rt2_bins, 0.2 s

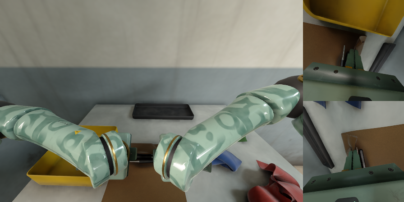R 439 -49 884, 54 0 -84, -84 0 -54, 2. L 444 89 884, 54 0 -84, 84 0 54, 2. Base. Head 0 32. Camera 224 0 1246, 85 0 -52, 0 -100 0

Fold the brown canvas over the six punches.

0 121 128 124 128 122 128 255 121 128 125 128 123 128 255 128 128 128 128 128
